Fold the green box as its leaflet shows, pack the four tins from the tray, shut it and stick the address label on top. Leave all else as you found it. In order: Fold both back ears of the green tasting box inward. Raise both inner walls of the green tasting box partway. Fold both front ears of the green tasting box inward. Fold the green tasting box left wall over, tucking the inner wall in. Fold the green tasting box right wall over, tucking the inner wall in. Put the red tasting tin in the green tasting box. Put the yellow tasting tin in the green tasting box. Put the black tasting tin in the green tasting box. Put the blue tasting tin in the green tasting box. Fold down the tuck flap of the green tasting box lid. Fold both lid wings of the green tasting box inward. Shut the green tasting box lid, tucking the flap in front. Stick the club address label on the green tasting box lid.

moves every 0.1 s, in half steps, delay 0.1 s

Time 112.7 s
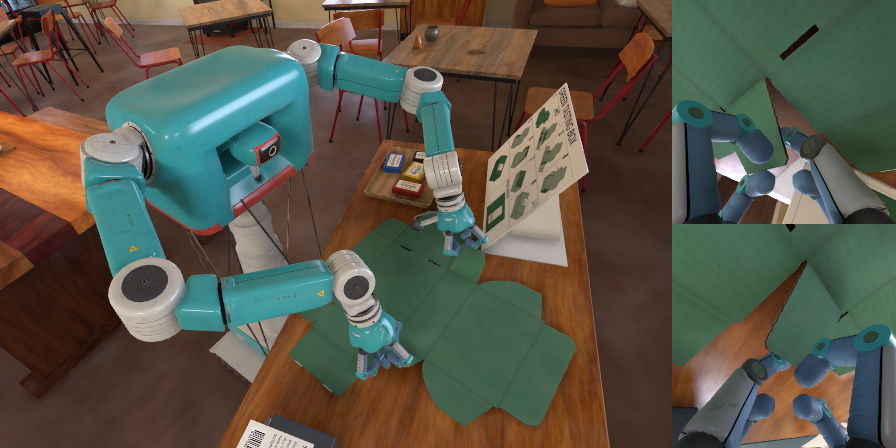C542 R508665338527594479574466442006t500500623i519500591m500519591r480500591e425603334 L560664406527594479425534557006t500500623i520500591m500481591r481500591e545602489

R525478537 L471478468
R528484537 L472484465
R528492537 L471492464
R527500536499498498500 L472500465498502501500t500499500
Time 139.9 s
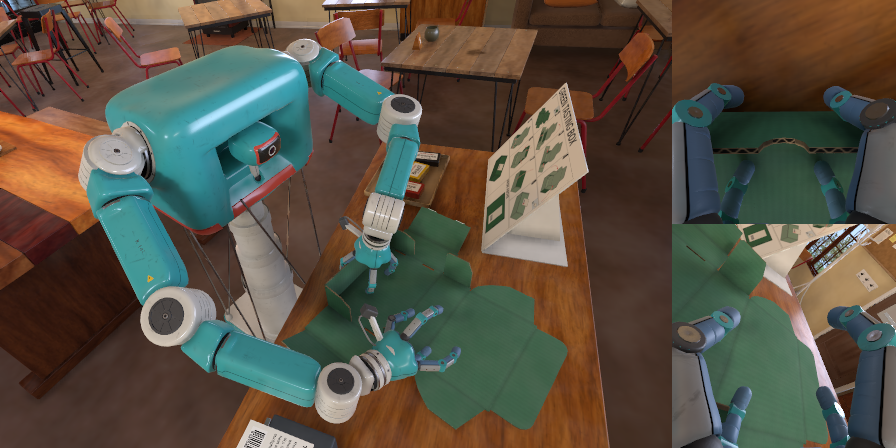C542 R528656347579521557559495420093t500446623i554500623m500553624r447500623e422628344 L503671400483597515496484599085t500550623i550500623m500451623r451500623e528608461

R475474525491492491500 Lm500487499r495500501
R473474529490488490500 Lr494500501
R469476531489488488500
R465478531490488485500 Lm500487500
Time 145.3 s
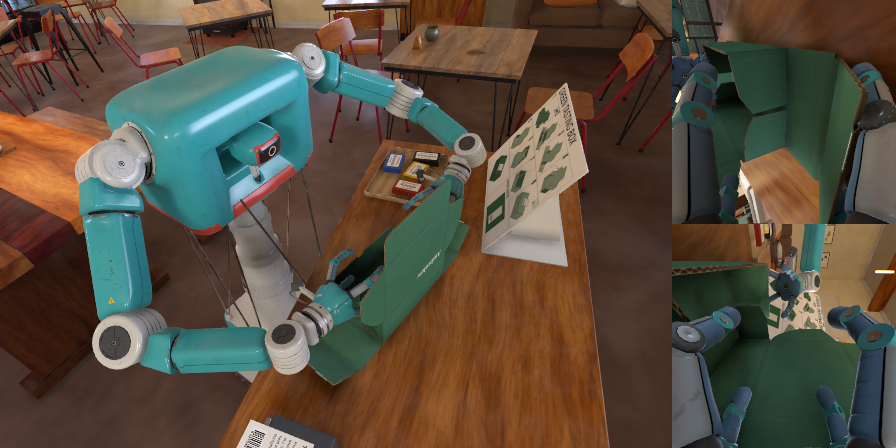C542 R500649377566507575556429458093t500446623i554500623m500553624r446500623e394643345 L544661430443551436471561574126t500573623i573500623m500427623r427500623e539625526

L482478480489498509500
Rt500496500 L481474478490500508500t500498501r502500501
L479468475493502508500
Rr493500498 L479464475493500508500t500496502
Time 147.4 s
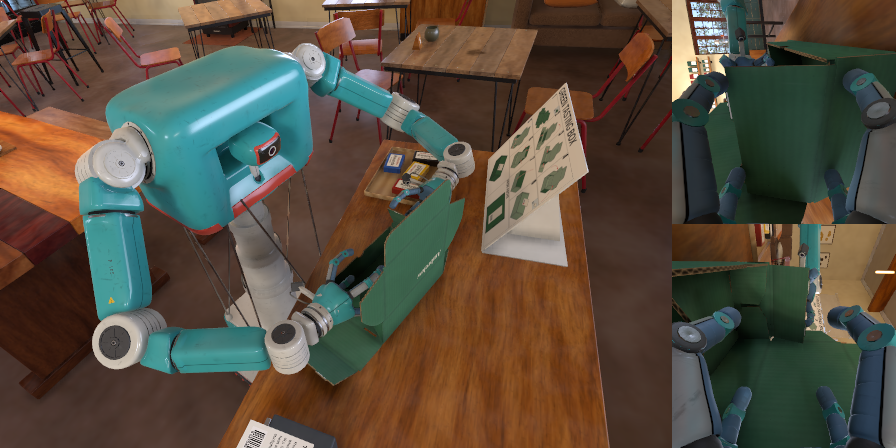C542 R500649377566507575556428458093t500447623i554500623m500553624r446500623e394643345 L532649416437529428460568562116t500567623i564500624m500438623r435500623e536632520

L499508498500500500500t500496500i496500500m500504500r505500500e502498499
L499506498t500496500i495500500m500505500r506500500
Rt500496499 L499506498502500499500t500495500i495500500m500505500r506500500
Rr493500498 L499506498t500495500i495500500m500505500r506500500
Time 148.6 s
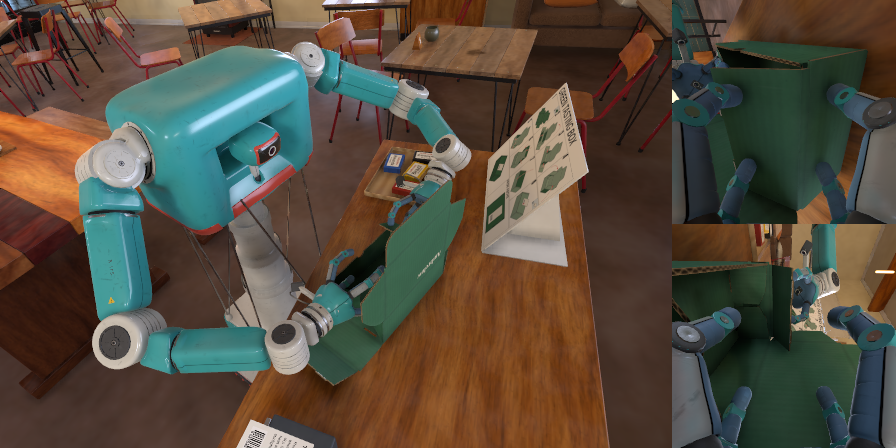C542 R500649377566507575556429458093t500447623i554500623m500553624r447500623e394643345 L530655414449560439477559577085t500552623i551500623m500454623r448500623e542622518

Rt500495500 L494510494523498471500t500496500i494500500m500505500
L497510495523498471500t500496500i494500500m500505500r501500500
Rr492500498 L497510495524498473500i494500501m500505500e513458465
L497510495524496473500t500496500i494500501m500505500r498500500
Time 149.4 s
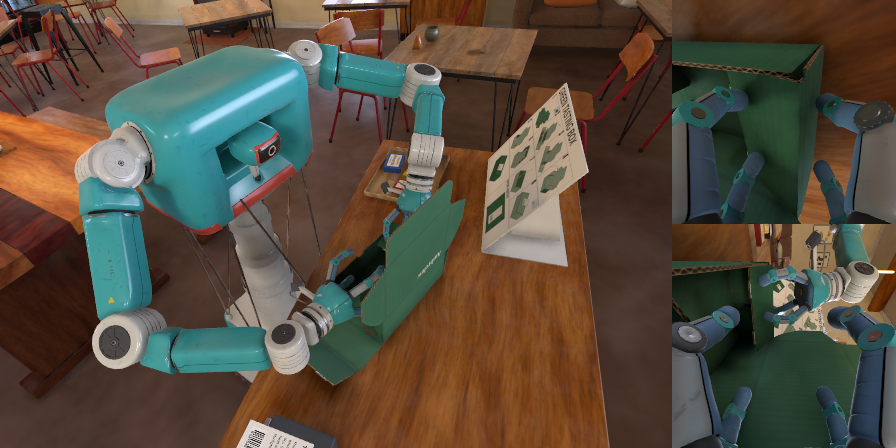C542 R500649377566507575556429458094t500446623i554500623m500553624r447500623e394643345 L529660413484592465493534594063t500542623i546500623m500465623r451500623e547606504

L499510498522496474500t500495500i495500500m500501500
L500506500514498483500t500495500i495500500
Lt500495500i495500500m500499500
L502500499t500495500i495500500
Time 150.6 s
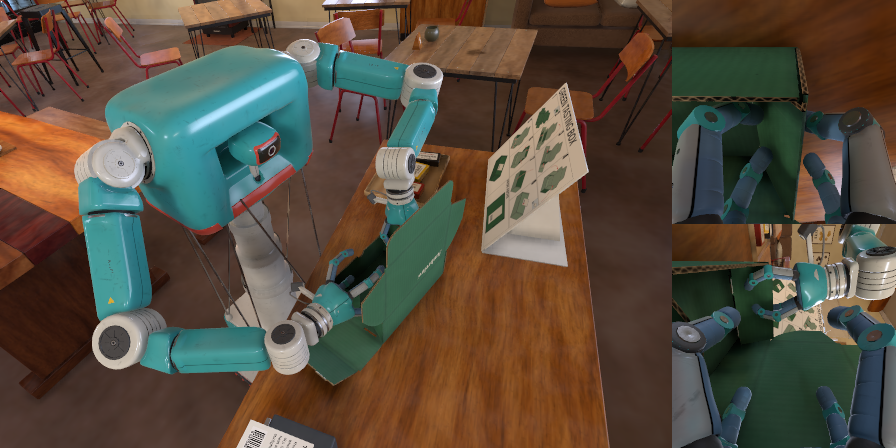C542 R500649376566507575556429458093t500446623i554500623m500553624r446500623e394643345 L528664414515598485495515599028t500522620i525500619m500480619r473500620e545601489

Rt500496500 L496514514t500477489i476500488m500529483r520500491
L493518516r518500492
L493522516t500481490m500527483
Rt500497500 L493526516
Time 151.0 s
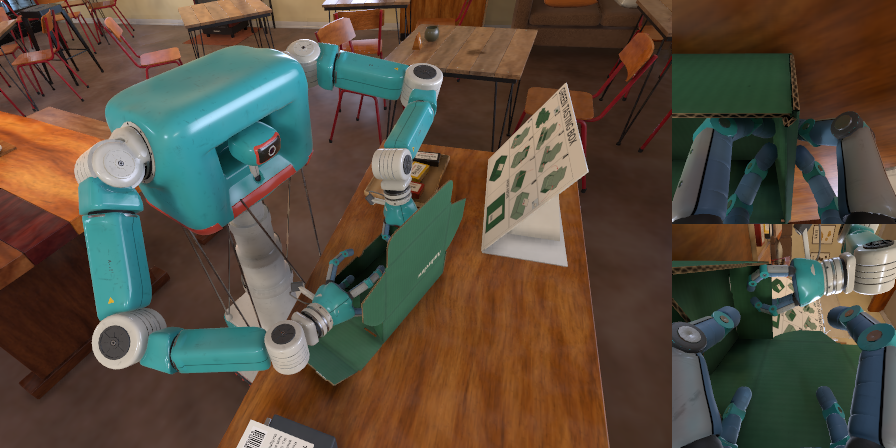C542 R500649376566507575556429458093t500446623i554500623m500553624r447500623e394643345 L528665416516598485495516599017t500515618i517500618m500485619r483500617e545601490

L493526516
L493524516504500503500
Rt500497499
Lt500486493i483500490r512500494
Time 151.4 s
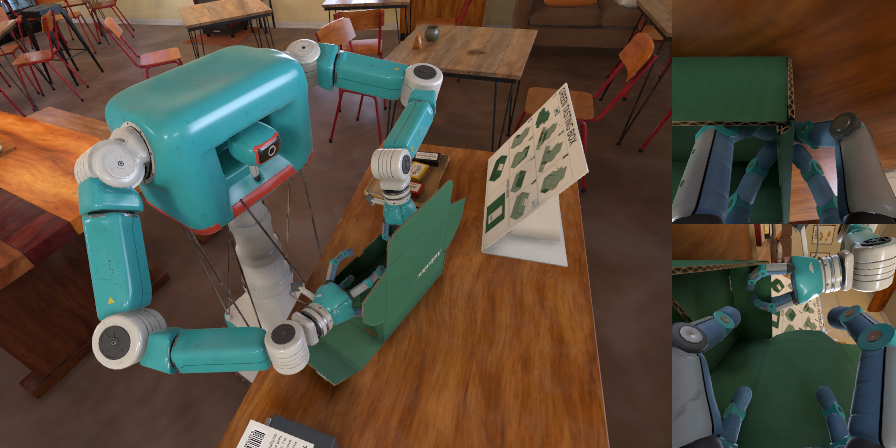C542 R500649376566507575556428458093t500446624i554500623m500553624r447500623e394643345 L528665417517597484495517598013t500512617i515500617m500486619r485500616e546602491

hold
hold
R498492501t500507500i492500500m500493500r506500500
R498468501t500512500i489500500m500489500r511500500
R503446501501500502500i489500500m500489500r512500500
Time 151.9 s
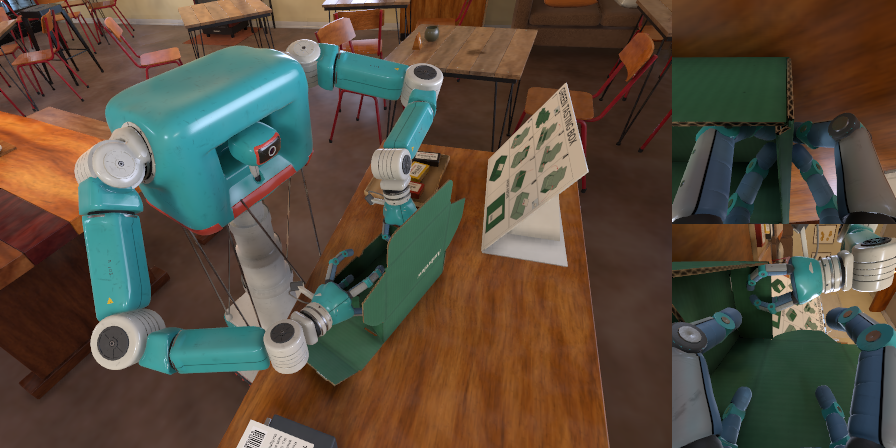C542 R500648376566508575557429458086t500450623i550500624m500550624r448500623e394643344 L528665417516597485495516599013t500512617i515500617m500486619r485500616e546602491

R506444506497500504500t500507500i488500500m500489500r512500500
R521468518496500505500t500504500i488500500m500488500r512500500
R540490531494500506500t500511500i488500500m500488500r512500500e539482492
R549502535494500506500t500512500i487500500m500487500r512500500e549484498
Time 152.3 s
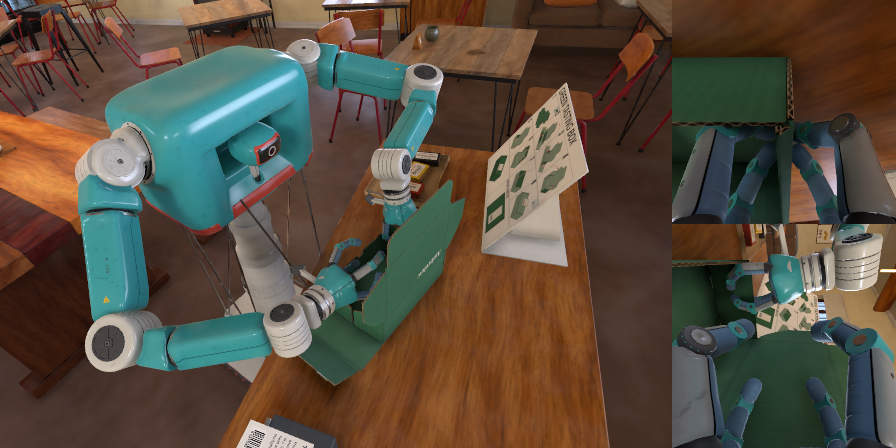C542 R503640379566511575558430459062t500460623i536500624m500536624r463500623e396638341 L528665417516597485495516599013t500512617i515500617m500486619r485500616e546602491

R549504535494500506500t500512500i487500500m500487500r512500500
R548504533494500506500t500513500i487500500m500487500r512500500
R547502536494500506500t500513500i486500500m500486500r513500500
R547502536494500506500t500512499i493500499m500493499r511500499
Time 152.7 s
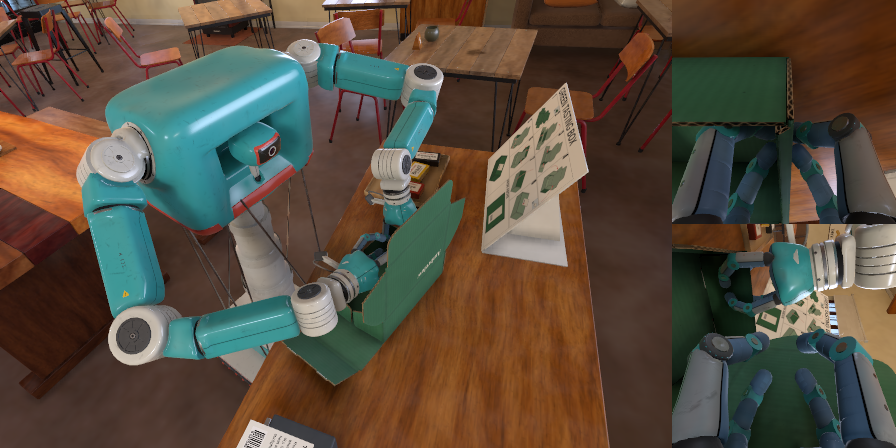C542 R514641386565517574561431463031t500477624i521500624m500521624r477500624e407635341 L528665417516597485495516599013t500512617i515500617m500486619r485500616e546602491

R547504536492500507500t500506499i494500499m500494499r506500499
R547506536492502507500t500505497i490500495m500490495r509500496
R544508535494502506500t500515491i475500485m500475485r523500486
R544510535494500506500t500503498i494500497m500494497r506500497e549484519
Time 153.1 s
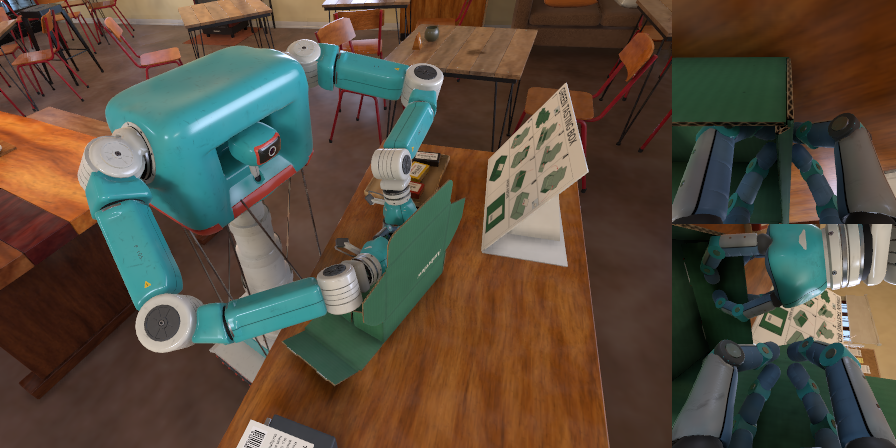C542 R524643394564524573564432466009t500487621i510500621m500510621r489500621e418632344 L528665417516597485495516599013t500512617i515500617m500486619r485500616e546602491

R545512537494500506500t500508496i488500492m500488492r512500493e550480520
R544510535494500506500t500502500i495500498m500494497r505500498
R543510536493500504500t500496502i503500502m500502501r496500502
R544510538493500504500t500495504i508500504m500507504r493500504
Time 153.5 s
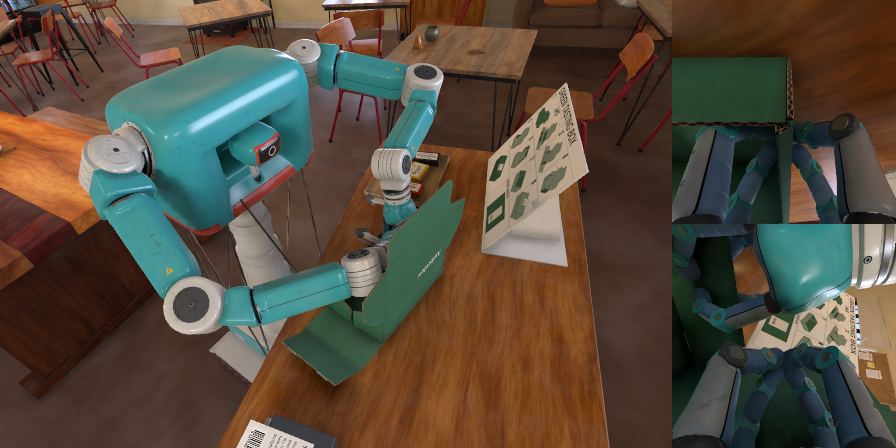C542 R534645402563530572567433469002t500491620i506500619m500507620r493500619e429628349 L528665417516597485495516599013t500512617i515500617m500486619r485500616e546602491

R542512534494500506500t500498501i502500501m500502501r498500501
R525522520496500505500t500506497i491500495m500491495r509500495
R508530507t500499501i503500502m500502502r498500502
R502530499i505500503m500505503
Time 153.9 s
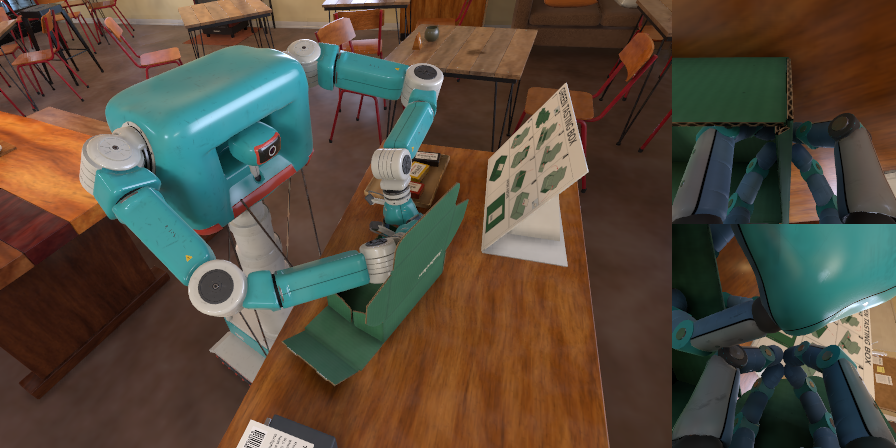C542 R541650407562534570569433471003t500491620i507500620m500508620r493500620e438627356 L528665417516597485495516599013t500512617i515500617m500486619r485500616e546602491

R498526501t500495503
R496518502t500495502
Rm500501500
Rr497500501
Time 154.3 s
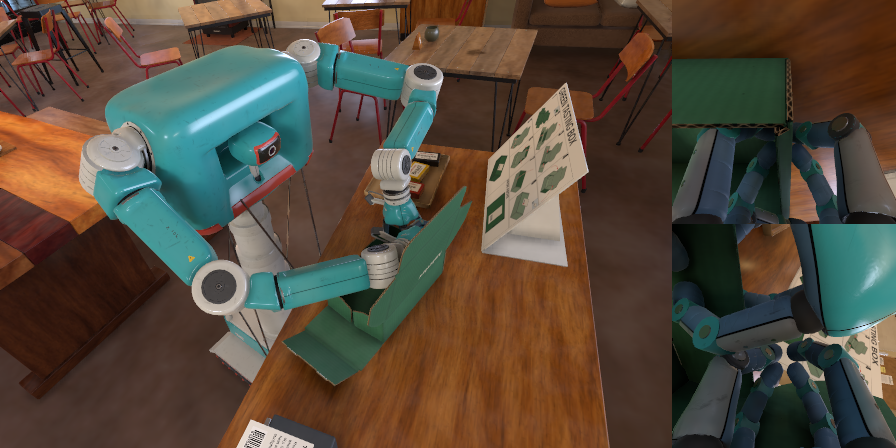C542 R542653407563534570568433472012t500488623i513500623m500513623r490500623e438629358 L528666417516598485495516599012t500512617i514500617m500487619r486500616e546602491

Rt500496501r496500501
Rt500496501r495500501 Lt500490494i488500492m500521486r508500496
R495514503r494500501 L496520509t500494498i494500497m500514492r501500500
R494520501t500496501r493500502 L496522509t500498500i499500500m500510495r496500502
R493526499 L497522511t500500501i503500501m500506497r493500503
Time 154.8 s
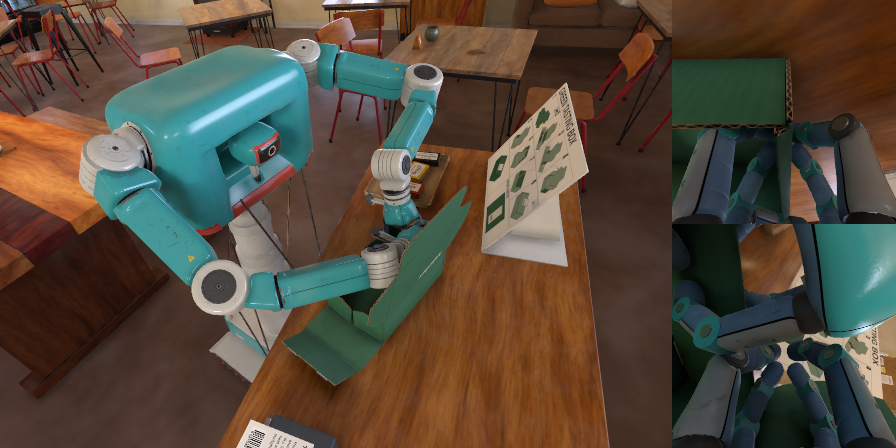C542 R542653407563535570568433472013t500487623i513500623m500513623r491500621e438629358 L528666417516598485495516599011t500512617i514500617m500487619r486500616e546602491

R491530496r490500504 Lt500501501i506500502m500503498r491500503
R489532497r488500504 L499514507t500502502i506500503m500502499r491500503
R488534495r486500505 L501508506t500503502i505500502m500501500r493500502
R488534495r484500506 Lt500497501i500500501m500507499r500500501
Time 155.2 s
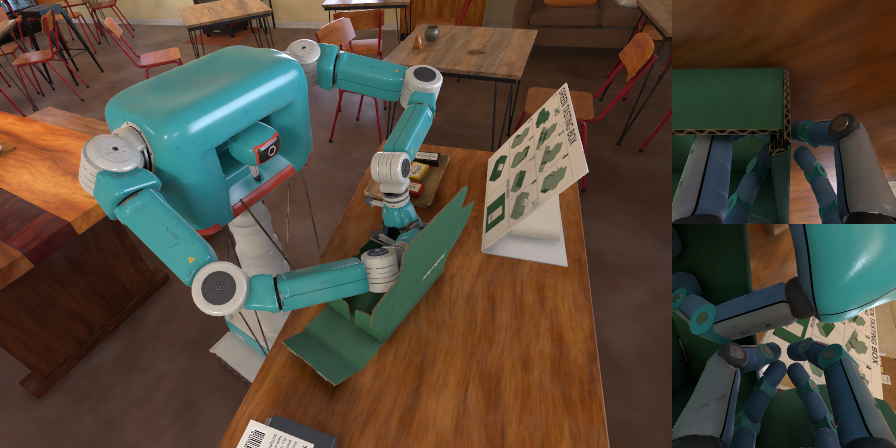C542 R542654406563533570568432472012t500488623i513500623m500513623r494500620e437630358 L527668418516598486495515599015t500513619i518500619m500486619r477500620e545603491

R487532493t500494502r482500507 Lt500497500m500506499
R490528494r481500507 L504502503t500497500
R490528494t500490504r479500508 Lt500498500m500507498
Rr478500508
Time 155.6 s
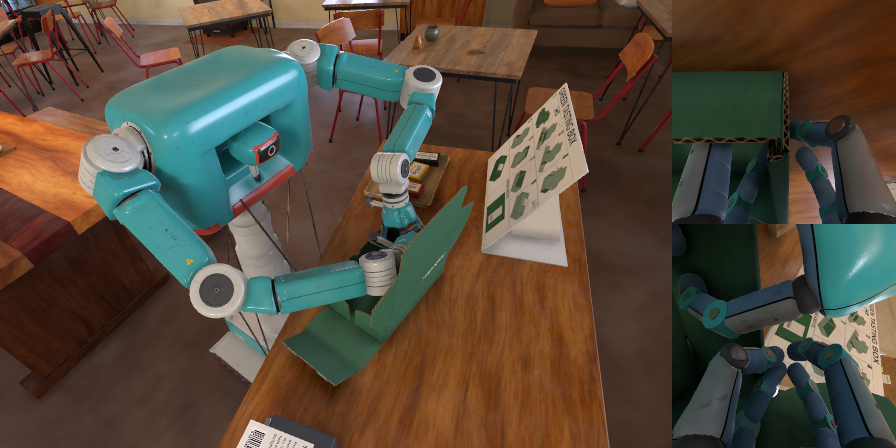C542 R540655405563533570568432471009t500491621i513500623m500513623r494500619e436631358 L527668418516598486495515599014t500512620i519500620m500485620r477500621e545603491

Rt500488505r476500508
Rr475500508 Lm500506498r499500500
Rt500487505r474500508
R494528497t500486505r472500508 Li501500500
R493530495t500485506r471500509 L504504503
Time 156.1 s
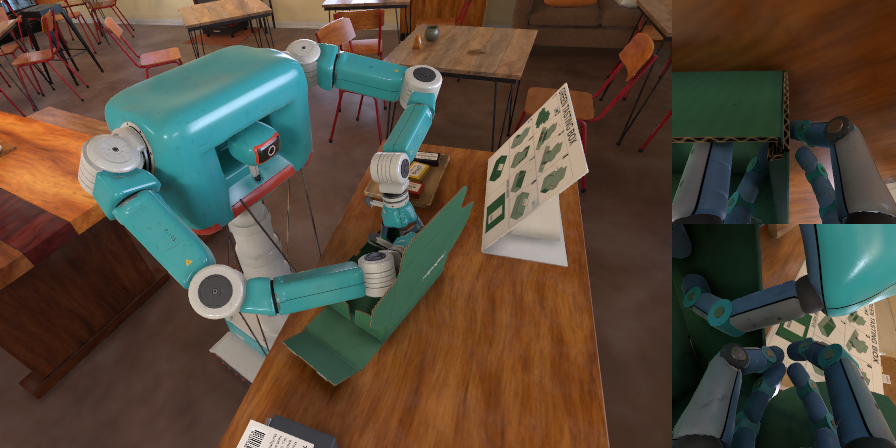C542 R540655405563533571568433471009t500491621i513500623m500513623r493500620e436631358 L527668418516598486495515599014t500512621i518500620m500485621r476500621e545603491

R491532491t500484506r470500508
R491534491t500484506r469500508 L504506503
R490538490t500483506r469500508
Rr468500508 L504506503
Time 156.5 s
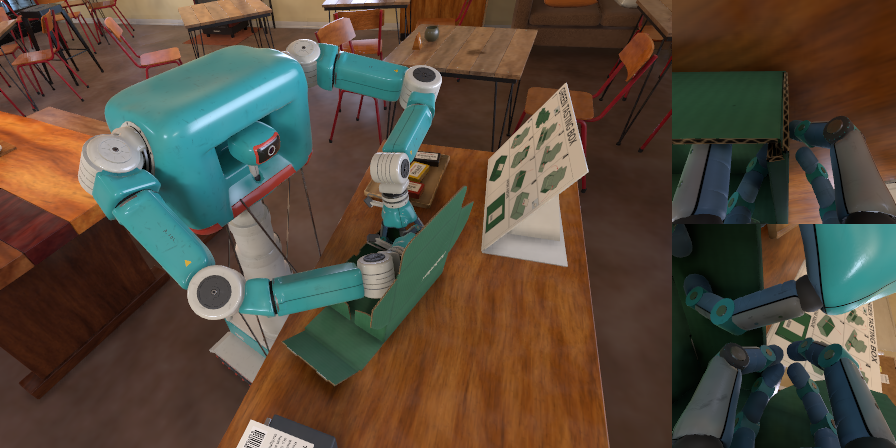C542 R539655405563532571567432471010t500490622i513500623m500513623r491500621e435631358 L527669418516598486495515599014t500512621i519500620m500485621r476500621e545603491

Rt500482506
Rr467500507
Rt500481506r466500507
Rt500480506r465500507 L502500499500500500500
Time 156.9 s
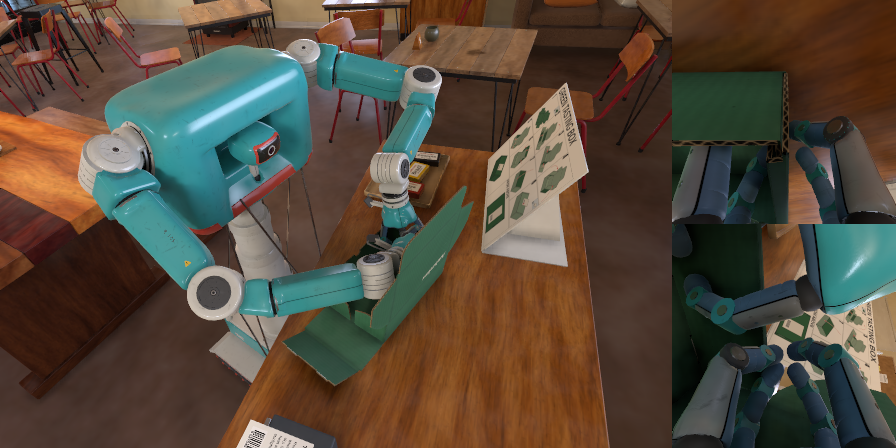C542 R539655405563532571567432471010t500490622i513500623m500513623r491500622e435632358 L527669418516598486495515599013t500512621i519500620m500485621r476500621e545603491

hold
Rt500479506r464500507
Rt500478506r463500507
Rr462500507 L502500499
Rt500477506r461500507
hold
Rr460500506
Rt500476506i501500500m500501500r459500506
R476520481t500467504i509500500m500509500r449500502 Lt500499500m500503499
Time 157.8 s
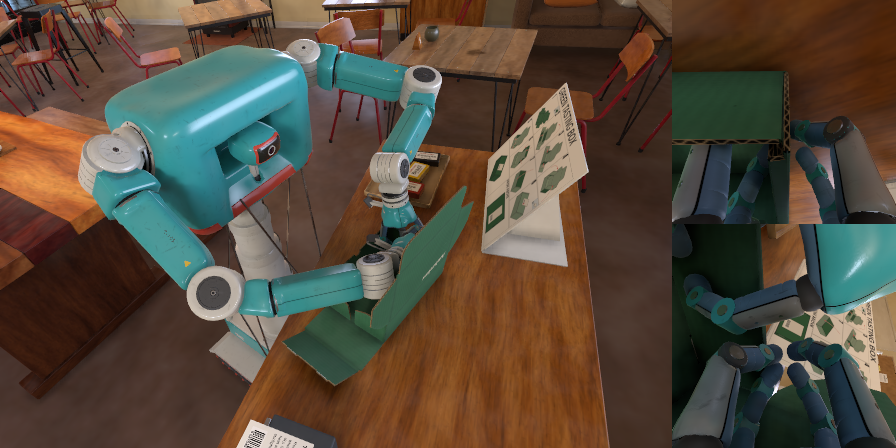C542 R539655405563532571567432470011t500489622i513500623m500513623r490500622e435632358 L527668418516598485495515599014t500512621i519500620m500486621r476500621e545603491

R454494466495500507500t500456501i518500500m500517500r443500498 Lt500501500m500499500
R432476460492500511500t500454497i524500500m500524500r443500493 L504502500t500502500i502500500m500498500r498500500
R426438477492500507500t500484497i527500500m500527500r485500495 L504502503t500503500i503500500m500497500r497500500
R416442485489500509500t500493499i528500500m500528500r498500499 L504502503t500504500i505500500m500496500r495500500
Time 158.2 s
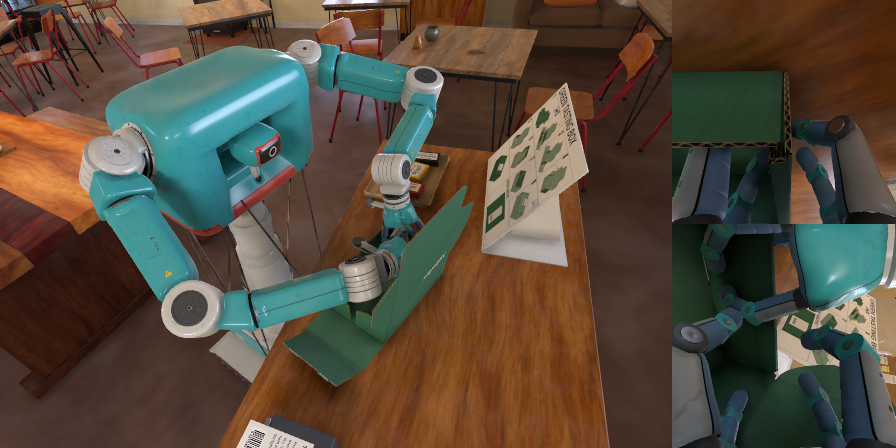C542 R529651398562538569571435473075t500444622i532500624m500532623r436500621e428629348 L528669418516598486495515599017t500514621i520500620m500484621r475500621e545603491

R416450480491498509500t500493501i529500500m500529500r499500502e442442436 Lt500513501i512500502m500488501r490500501
R422466463491498509500t500484501i529500500m500528500r490500502 L504478495t500522502i522500503m500478502r481500502
R430484443490500508500i519500499 L506442494t500519502i518500503r485500502
R433496432490500508500m500510499 L502426487503500501500t500512501r492500501
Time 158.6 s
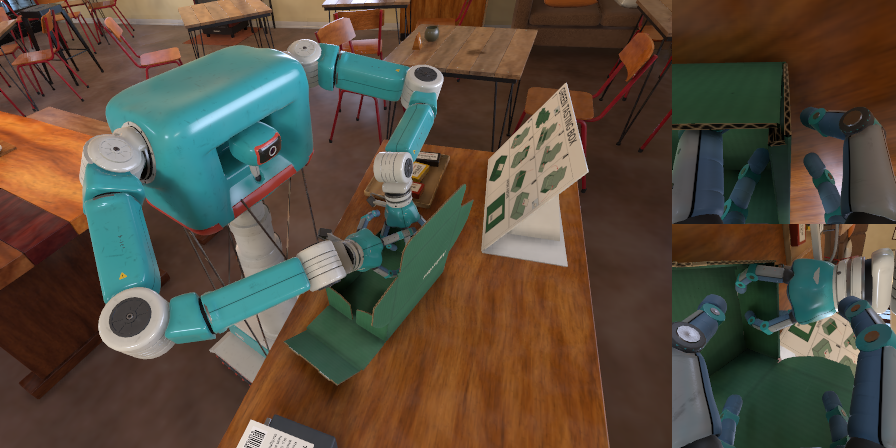C542 R512642391559547566575437478123t500431623i568500625m500567624r430500623e414618334 L529666417516598486495515599049t500531623i535500622m500469622r462500622e545603491

R435500428491498509500i502500499 L494430481504500503500t500505500i502500500r500500501
R434500427490498510500 L480448463505500504500i499500500r503500500
R434498429489500509500e436468479 L466468446507500508500t500501500
R435498428490500508500e436468483 L457484439508500510500
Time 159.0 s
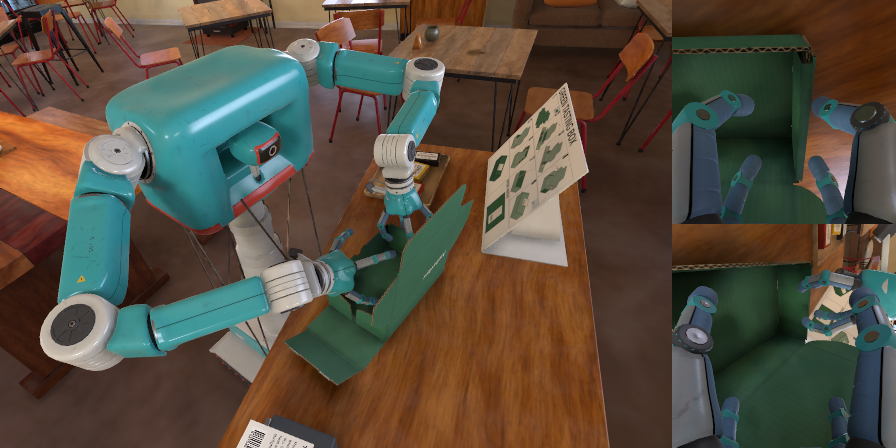C542 R497643375555556562579441483126t500427623i572500623m500573623r427500623e399613328 L527653411513599489495512599065t500539623i540500623m500461623r459500623e545596486

R434500427491500509500e439472488 L457496444508500510500
R434498427491500509500e441472492 L472522461508500510500
R434498429490498508500 L488556486509500509500
R440514433489500509500 L497576499508500510500
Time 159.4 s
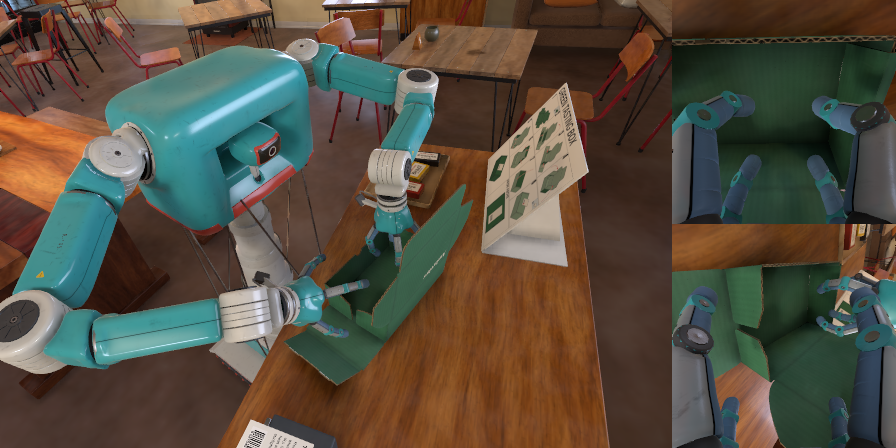C542 R483643359551563558583445486126t500427623i572500623m500573623r427500623e385606324 L519656401505600495494505600065t500539623i540500623m500461623r460500623e539597472

R447540440490500510500 L500580500507500508500
R449556446491500509500 L500566500506500506500
R452562446490500508500 L498544501
R464546460492500507500 L499528503
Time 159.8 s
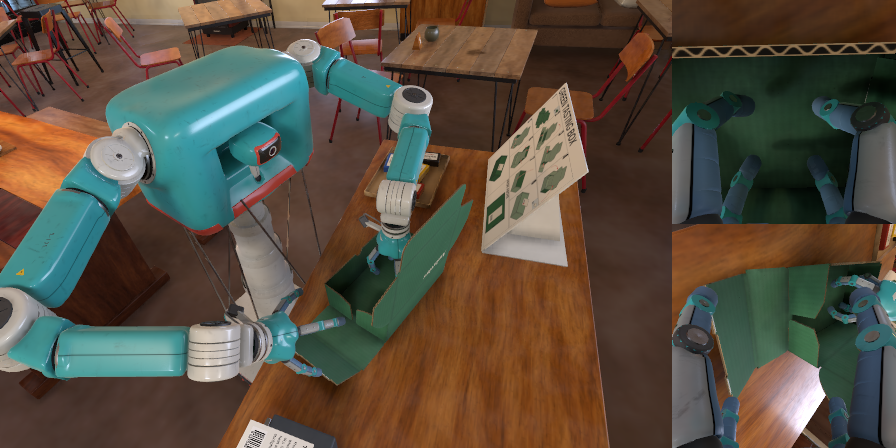C542 R471653345547571553586450490126t500427623i572500623m500573623r427500623e376604325 L519672400500600500494500600065t500539623i540500623m500461623r460500623e535606470

R482518485 L499522503
R496504497498500501500 L499526503e496508497
Lm500499501r500500501
hold
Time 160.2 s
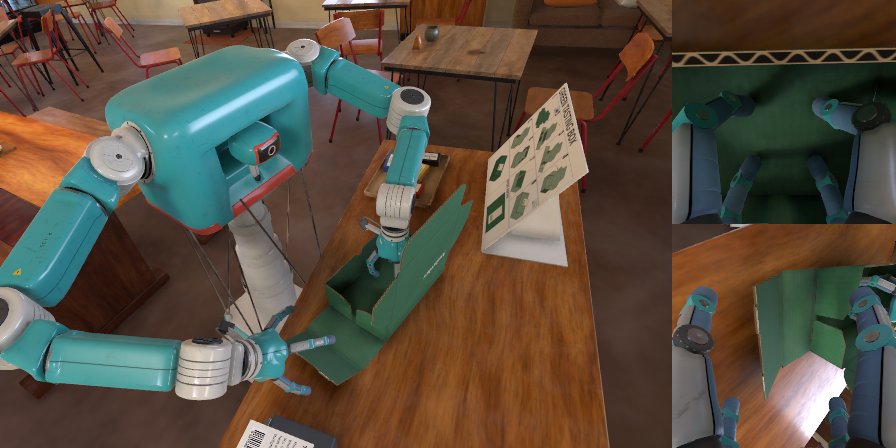C542 R467657342545573551587452492126t500427623i572500623m500573623r427500623e373605325 L519673400500600500494500600065t500539623i540500622m500461622r460500622e535607470

Li500500501
Lt500501501
Li499500502
R504498498 Lm500498502r500500502
R505500497
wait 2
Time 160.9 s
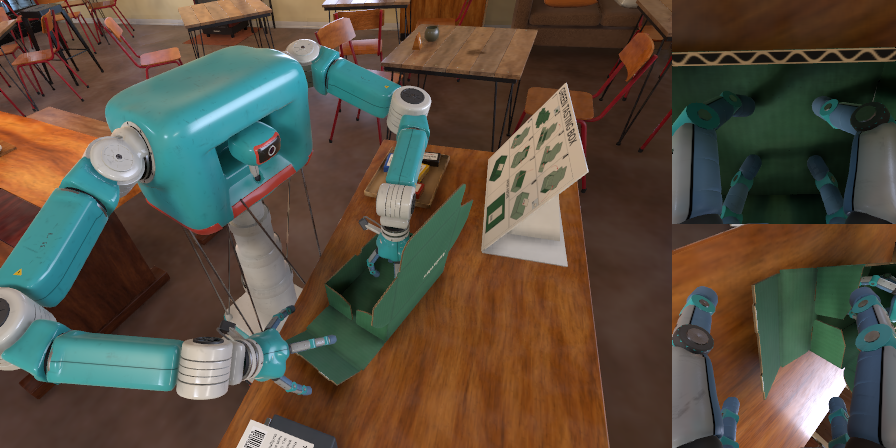C542 R467657342545573551587452492126t500427623i572500623m500573623r427500623e374605325 L519673400500600500494500600065t500539623i540500623m500461623r460500623e535607470

R504504500 Lm500497501r500500501
R516524512504500498500 Lt500501500
R526544527508500493500e519532505
R534536536514500488500
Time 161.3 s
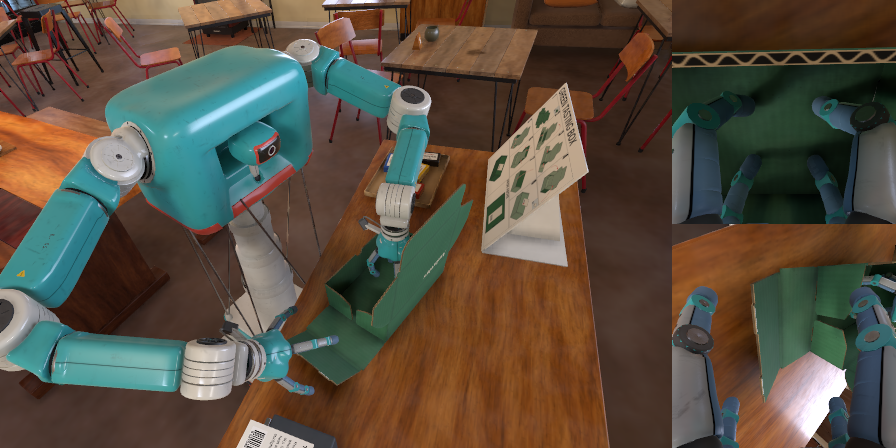C542 R469659343546572552587451492126t500427623i572500623m500573623r427500623e375607326 L519673400500600499494501600065t500539623i540500623m500461623r460500623e535607470

R536512537520500482500
R532502533522500481500 Lm500496500
R529496527522500481500
R524490523518500483500
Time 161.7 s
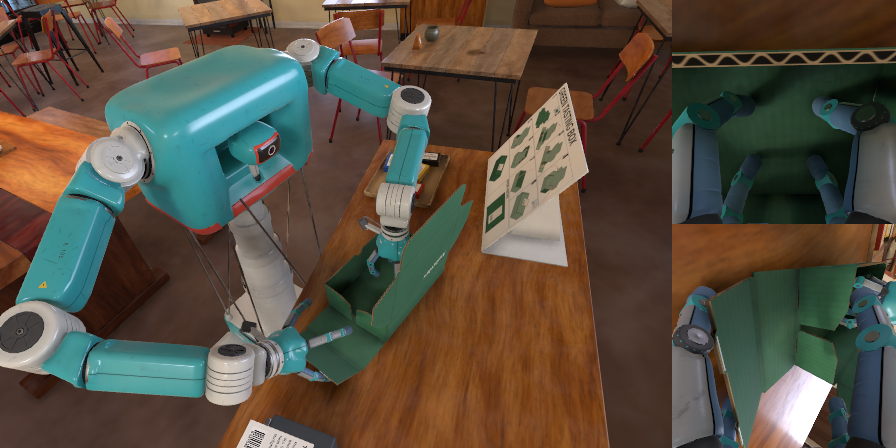C542 R476664351553559561581443485126t500427623i572500623m500573623r427500623e378617328 L519673400500600499494501600065t500539623i540500623m500461623r460500623e535607470

R521486521516500487500
R519482517512500489500
R519478517511500491500t500501500
R520474519510500492500
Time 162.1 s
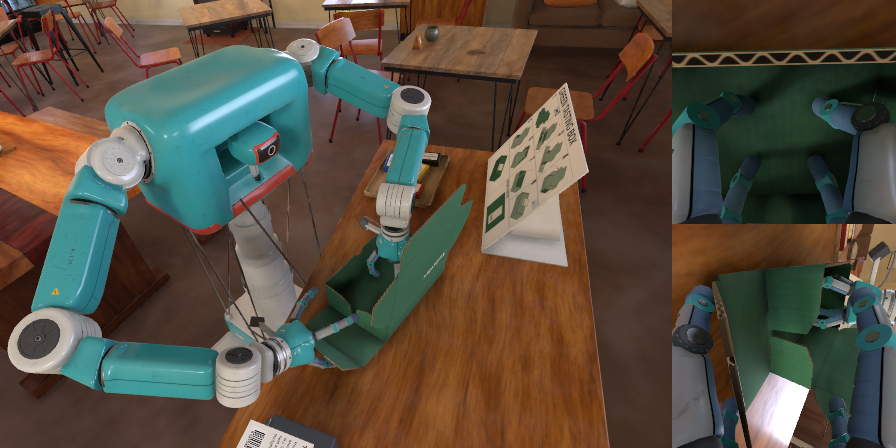C542 R480661356559546567574437478126t500426623i572500623m500573623r426500623e380623331 L519673400500600499494501600066t500540623i540500623m500460623r460500623e535607470

R522468522510500492500t500503501 Li500500502
R522466522508500493500t500504501r503500501 Lt500502500
R521466521508500493500
R522472522508500493500r503500502 Lm500498501
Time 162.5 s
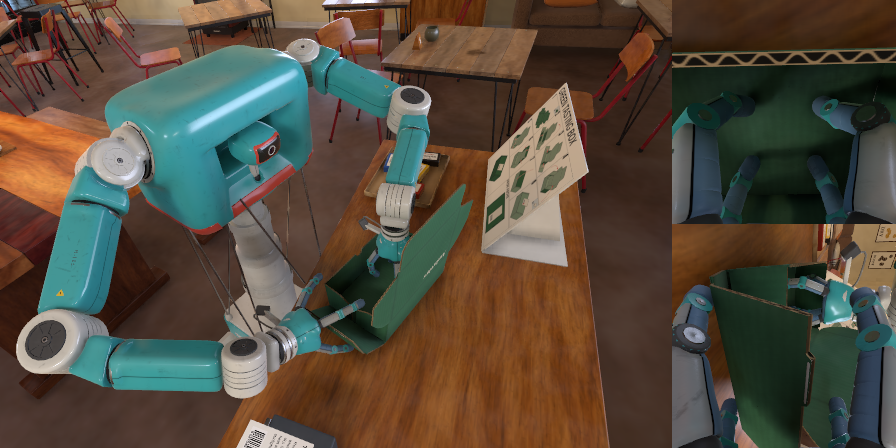C542 R484655361561538569571435474126t500426622i572500623m500573623r426500622e381624331 L519673400500600499494501600067t500540623i540500623m500460623r460500623e535607470

R524478523508500493500t500503502e514504501 Lt500500501
R525484525506500494500r503500501 Lt500499500
R524490523 Lm500499501
R518496515502500499500 Lr501500502
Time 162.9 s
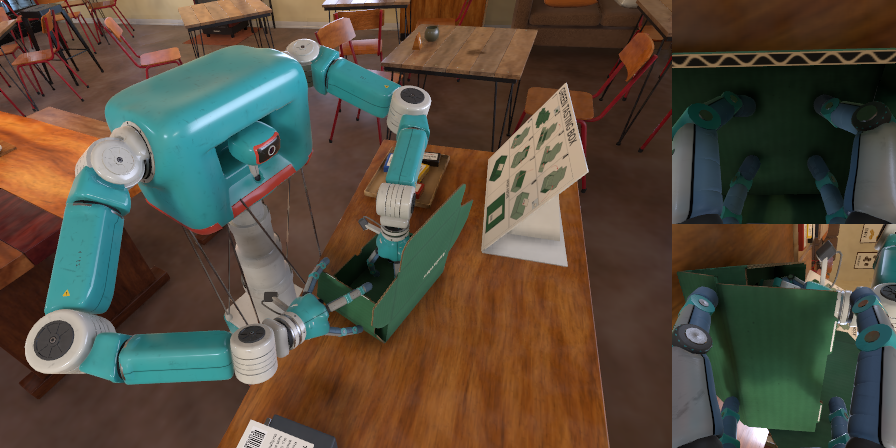C542 R489649366562532571568433471126t500428623i572500623m500573623r427500624e385625331 L519673400500600499494501600068t500541623i539500623m500459623r460500623e535607470

R507500505 Lt500498500
R502500499502502499500
Rt500501500 Lt500499500i501500501m500499500r501500501
Rr499500500
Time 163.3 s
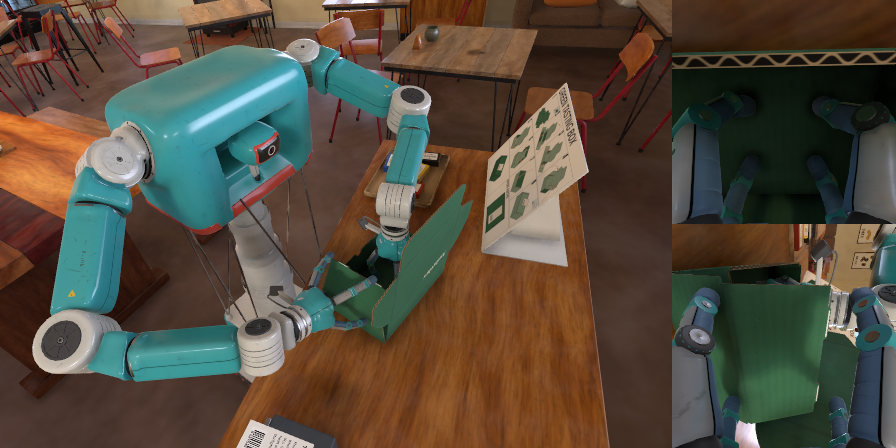C542 R491649368563531571568433470126t500428624i572500623m500573623r429500624e386626332 L519673400500600499494501600067t500539623i539500623m500459624r460500623e535607470

R504502498t500504500i496500500m500495500r503500500 Lt500501500
R506504499502498499500t500504500i495500500r504500500 Lm500499500
R511506499t500504500 Lm500500501
R509506500502498499500t500504500i496500500m500496500r504500500 Lm500501500
